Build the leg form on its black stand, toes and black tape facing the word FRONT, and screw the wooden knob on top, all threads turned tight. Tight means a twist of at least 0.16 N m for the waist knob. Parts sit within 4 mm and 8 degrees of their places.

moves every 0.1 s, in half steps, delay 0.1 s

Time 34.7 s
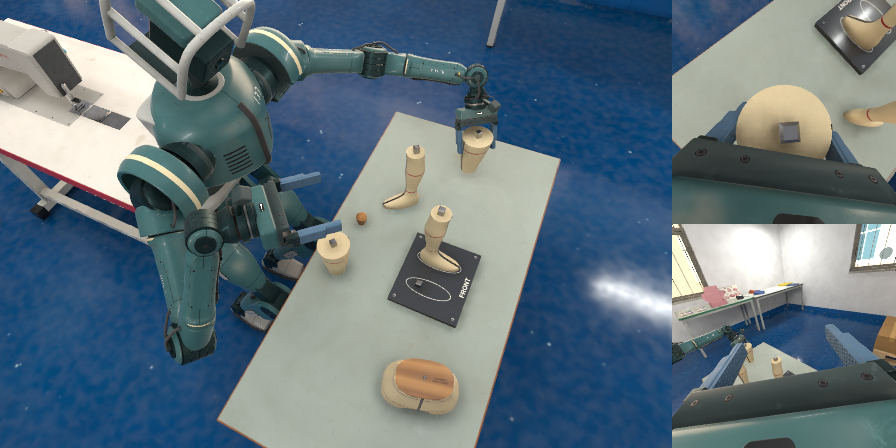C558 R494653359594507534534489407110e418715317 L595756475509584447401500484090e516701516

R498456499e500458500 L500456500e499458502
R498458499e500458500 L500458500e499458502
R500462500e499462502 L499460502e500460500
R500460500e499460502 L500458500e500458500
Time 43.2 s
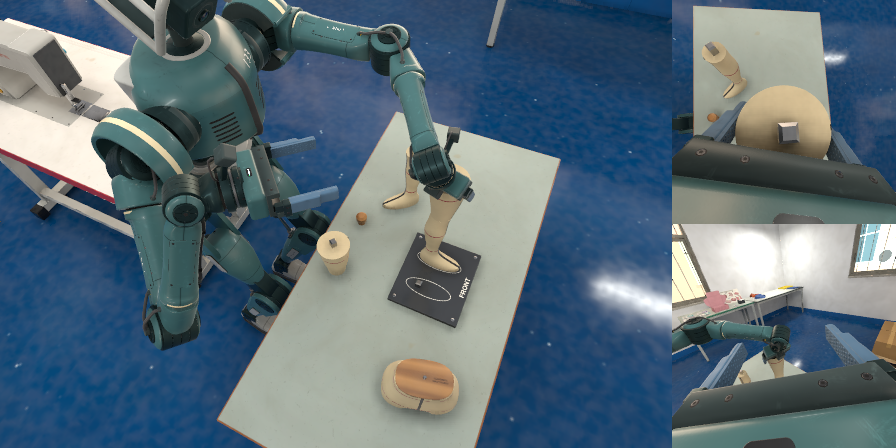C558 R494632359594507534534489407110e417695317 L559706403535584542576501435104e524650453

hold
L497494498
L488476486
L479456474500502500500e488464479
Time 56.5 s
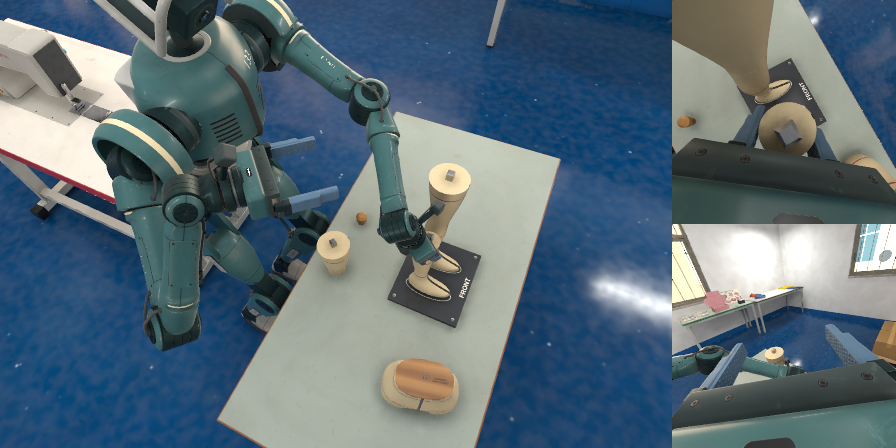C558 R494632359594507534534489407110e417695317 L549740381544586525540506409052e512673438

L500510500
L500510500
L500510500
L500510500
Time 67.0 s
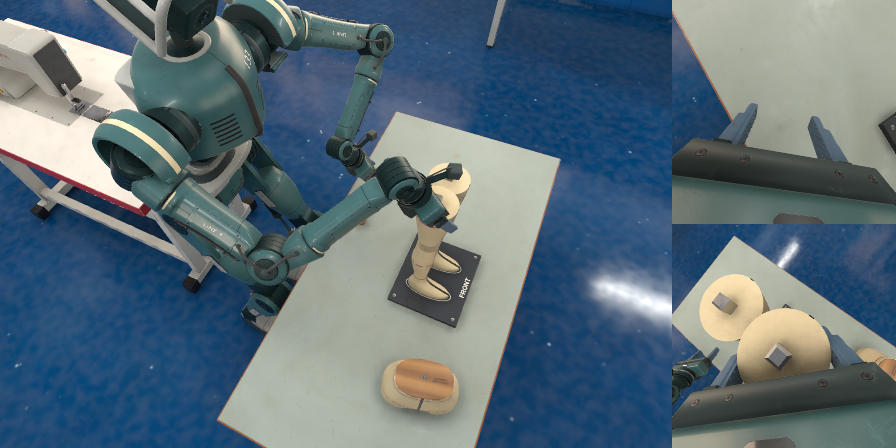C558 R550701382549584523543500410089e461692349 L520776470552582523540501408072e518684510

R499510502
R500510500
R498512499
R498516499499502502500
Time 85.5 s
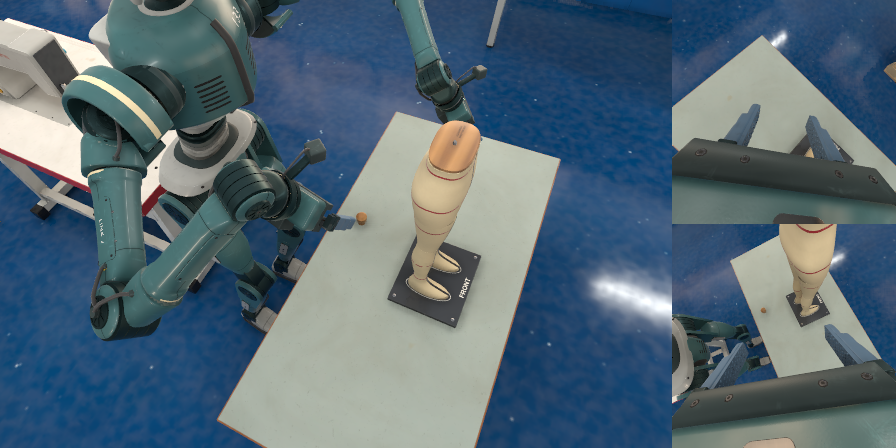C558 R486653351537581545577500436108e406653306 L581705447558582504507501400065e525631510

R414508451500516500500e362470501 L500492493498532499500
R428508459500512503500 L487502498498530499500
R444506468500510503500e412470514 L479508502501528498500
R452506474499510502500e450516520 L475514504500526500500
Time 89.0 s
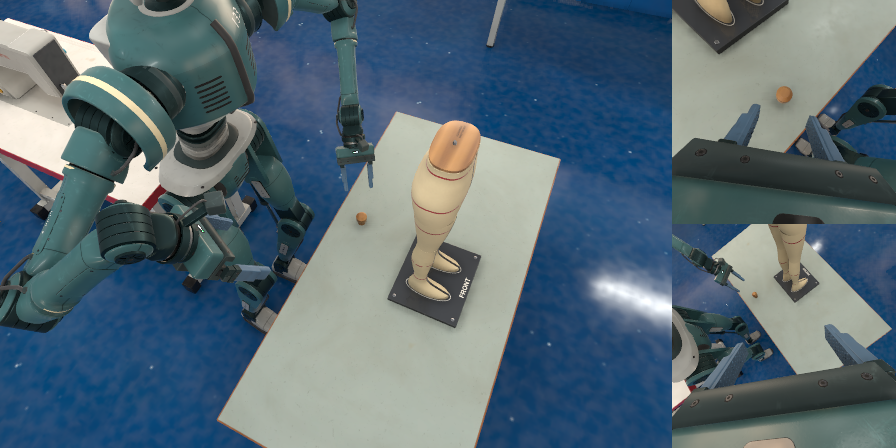C558 R460656336544582537563500423108e376656312 L504770448507580440401500487065e494672533

L506564452e486564449
R502502501 L506570449501500498500e486564439
L504566451e491556436
R500500500 L506554459e498540443
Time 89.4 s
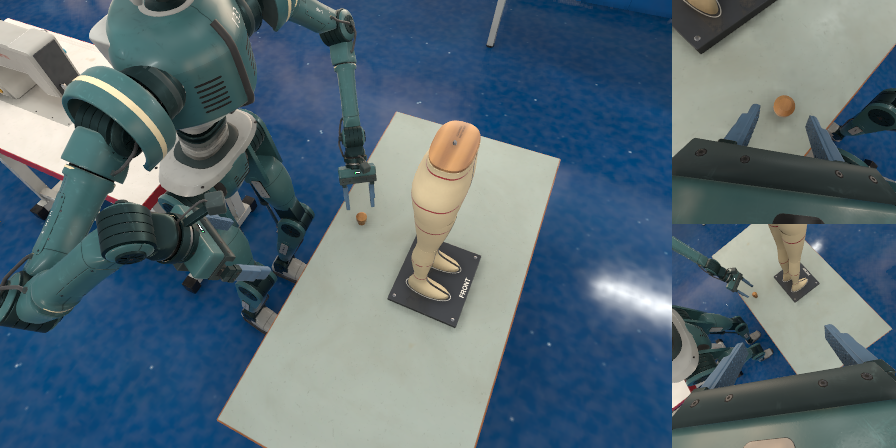C558 R460656336544582537563500423108e376656312 L506783437508580440401500488065e492684521

L504542471
L503526480
L502514491500500500500
L501504496
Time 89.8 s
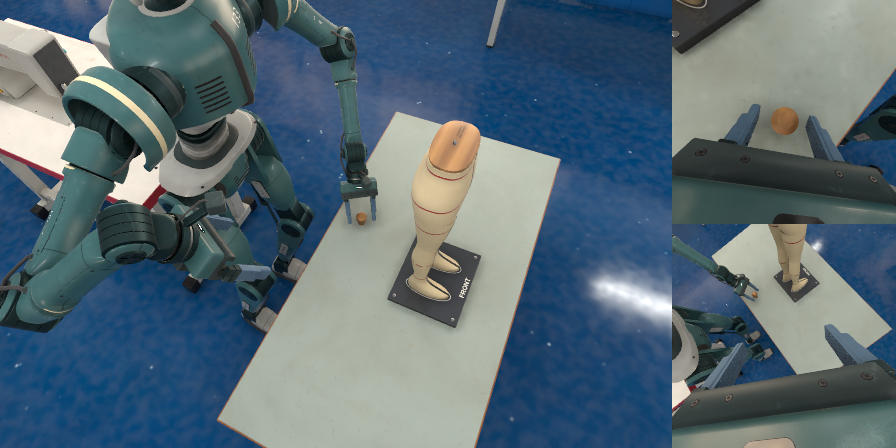C558 R460656336544582537563500423108e376656312 L506790433508580440401500488065e492688513

hold
L500500500500500500460
L499500502500500500460
L500500500500500500460
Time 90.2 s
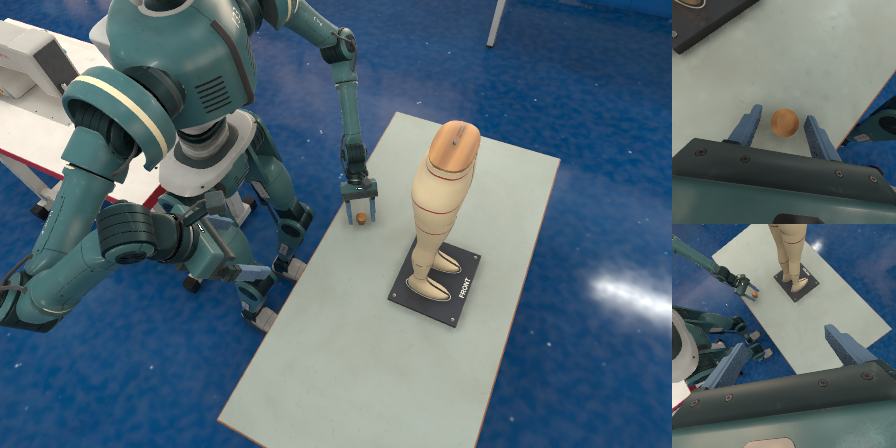C558 R460656336544582537563500423108e376656312 L506790433508580440401500488051e493688513

L500500500500500500460
L502500501500500500460
L500500500500500500467
hold
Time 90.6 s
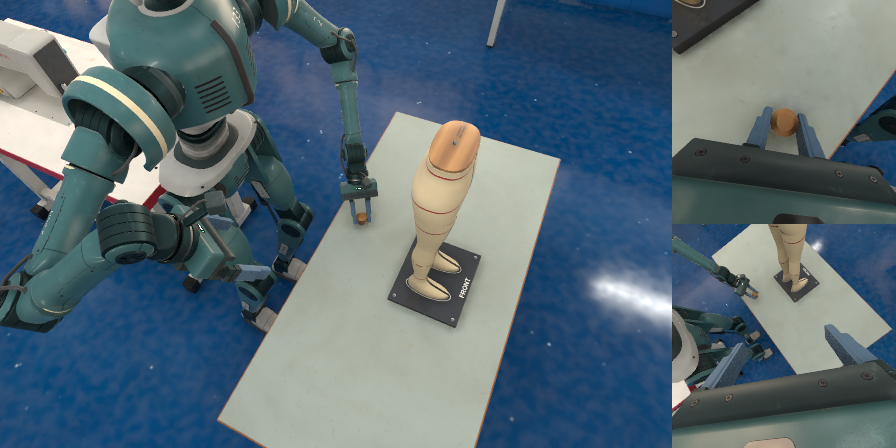C558 R460656336544582537563500423108e376656312 L506790433508580440401500488032e493688513

hold
hold
L500472500
L501442498
L504414495
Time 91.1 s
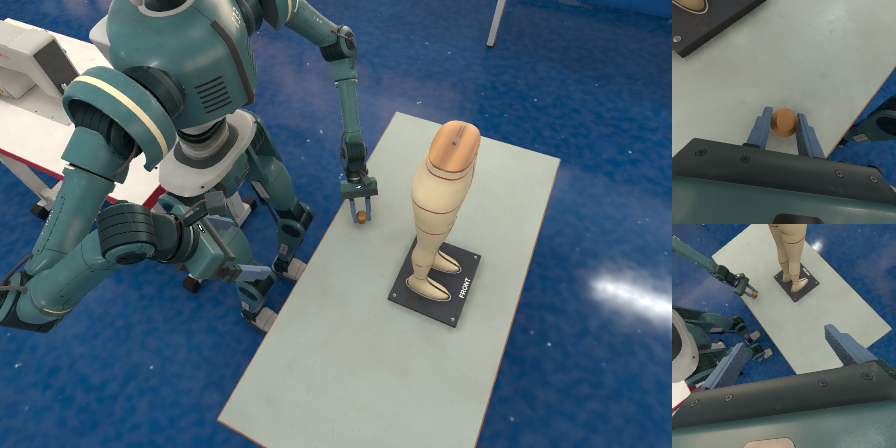C558 R460656336544582537563500423108e376656312 L506784433508580440401500488032e492687517

L504402488500498500500
L505394484500496500500
L506392479
L508394476500496500500e516468522
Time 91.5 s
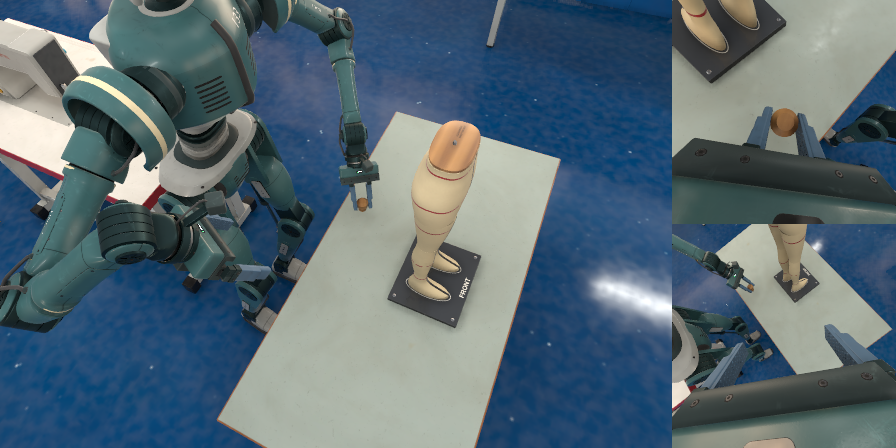C558 R460656336544582537563500423108e376656312 L507762430509580441401501486032e491681527

L509392474499496502500
L510394473499496502500
L508396473500496500500
L510394470500494500500
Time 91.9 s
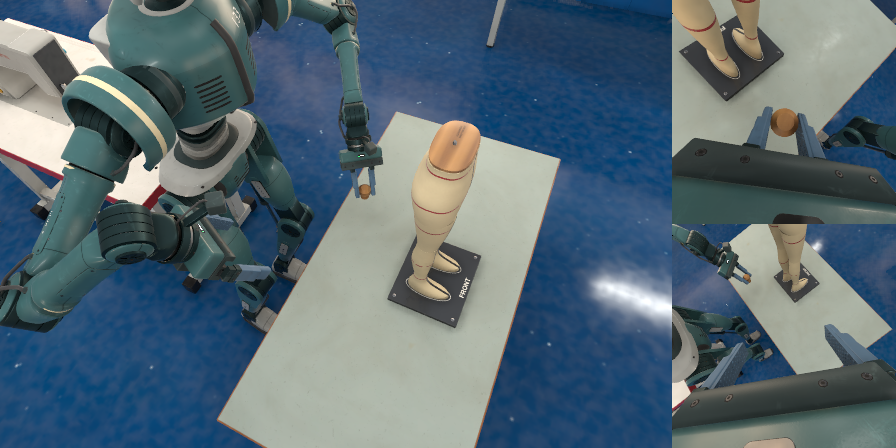C558 R460656336544582537563500423108e376656312 L509740424511580441402500483032e495675529

L512396471500494500500
L510394470500496500500
L510396470500496500500e535484476
L511396468500494500500e540484470
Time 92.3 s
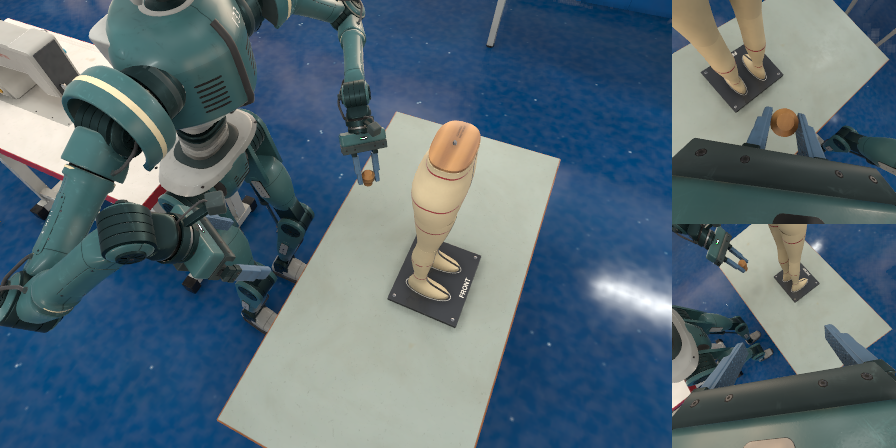C558 R460656336544582537563500423108e376656312 L512717418513580441402500479032e501672526

L511396468500494500500
L511398468500494500500
L514396468500494500500
L518396466499492502500
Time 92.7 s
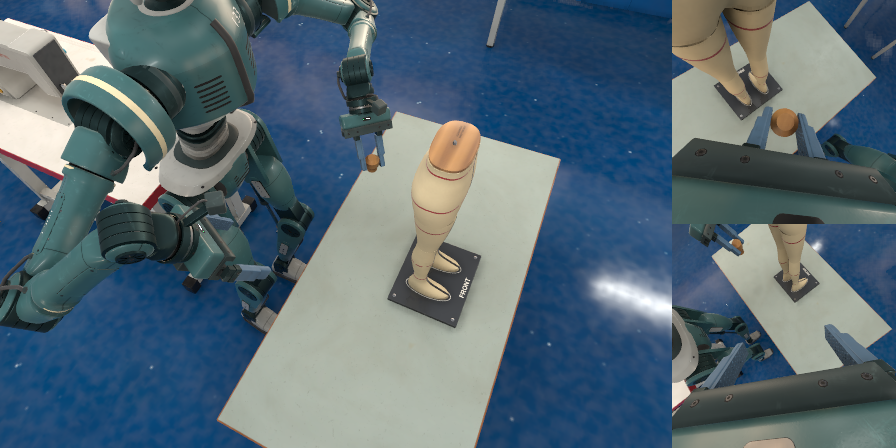C558 R460656336544582537563500423108e376656312 L514695412516580442403501474032e509669517

L521396466500492500500
L521398466500492500500
L524400465500490500500
L529400464500488500500
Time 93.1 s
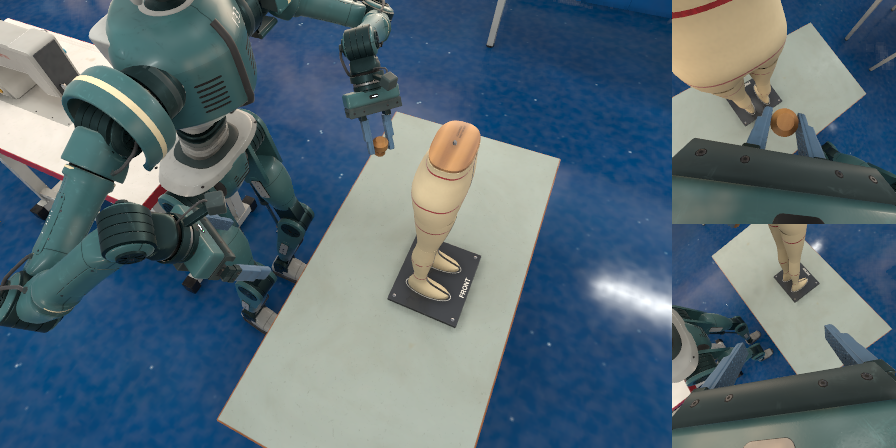C558 R460656336544582537563500423108e376656312 L519673405519580443405500468032e519663502

L534402465500486500500
L542406464500482500500
L552412464500480500500
L565426464500476500500
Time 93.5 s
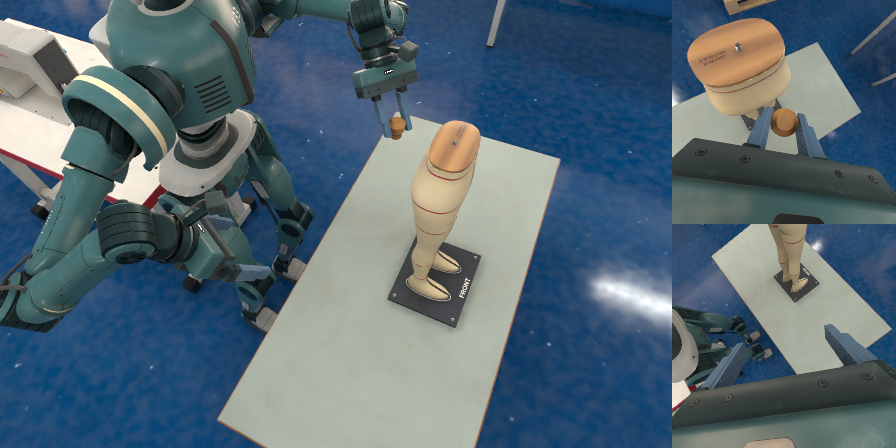C558 R460656336544582537563500423108e376656312 L528653397526581447410500457032e526652487

L575440464498470499500
L581458466498468499500
L581470468500470497500
L569492474501474498500
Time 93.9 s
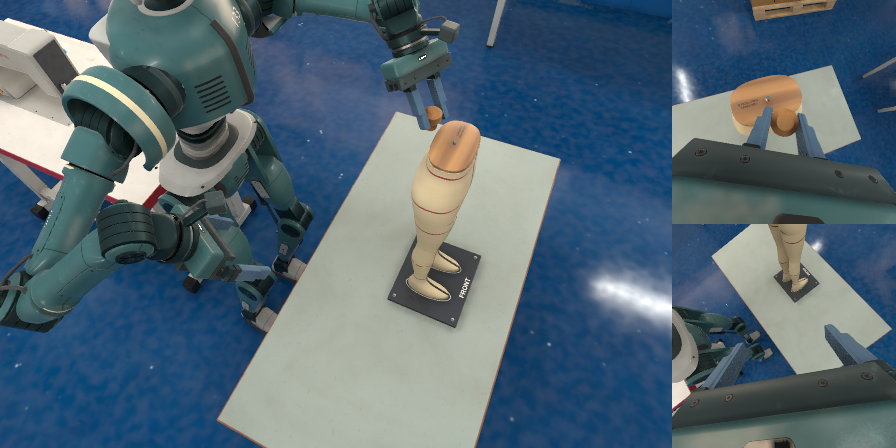C558 R460656336544582537563500423108e376656312 L545643390537581454421501438032e528643476

L553508482500480500500
L530524490498488499500
L512532497
L503524500
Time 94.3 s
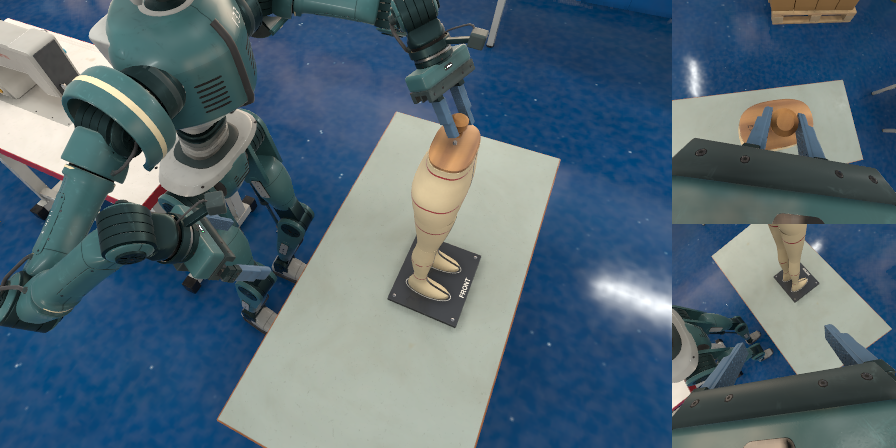C558 R460656336544582537563500423108e376656312 L552647387542580458428501431032e528643474

L500508500500500500500
hold
hold
L502504501
L503508502
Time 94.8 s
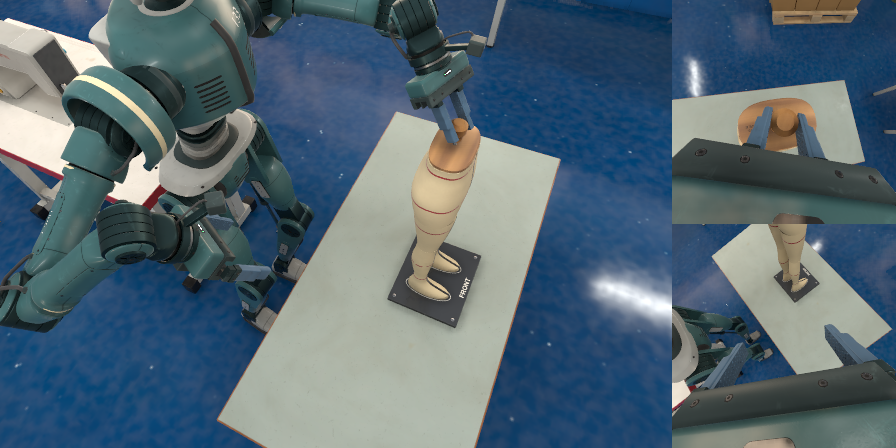C558 R460656336544582537563500423108e376656312 L552648387542580458428501431032e528644475

L502512501
L500510500
L500508500
L500506503
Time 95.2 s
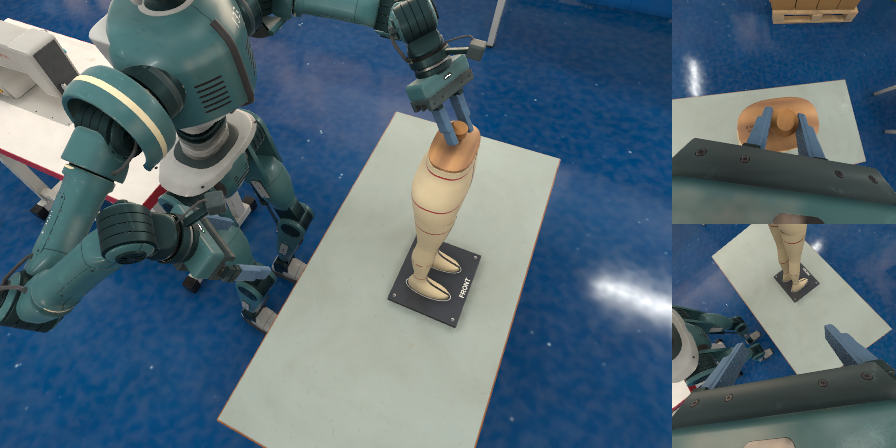C558 R460656336544582537563500423108e376656312 L552650387542580458428501431032e528645475

hold
L500504500500502500500
L498502499500514500500
L498502499500530500500
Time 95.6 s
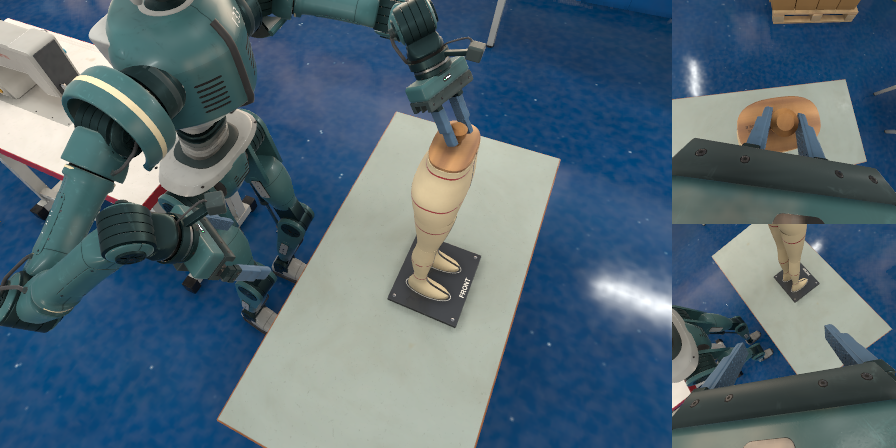C558 R460656336544582537563500423108e376656312 L552651387541580457427501432032e528646476

L498504499500538500500
L498504499500538500500
L498504499502538501500
L497504498502538501500
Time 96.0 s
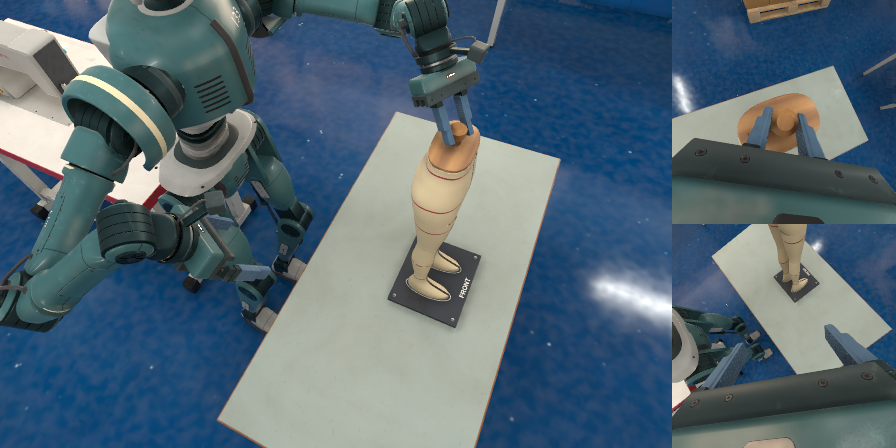C558 R460656336544582537563500423108e376656312 L552651387528580447411501454032e528646480

L498502499500538500500
L498502499500536500500
L498502499500522500500
hold
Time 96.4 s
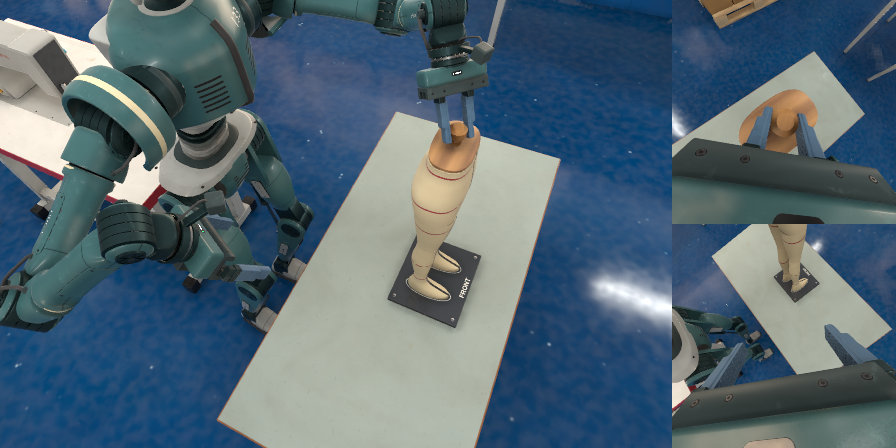C558 R460656336544582537563500423108e376656312 L551651387514580442403501478032e528646481

hold
L500502500500500500514
hold
hold
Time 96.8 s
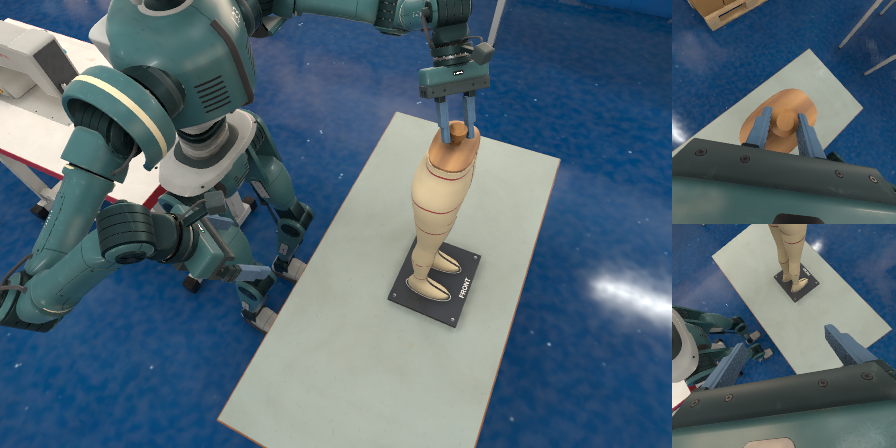C558 R460656336544582537563500423108e376656312 L551651387513580442402501479043e528647481

L500500500
L500500500502500501500
L500502500513500502500
L499502502526500505500
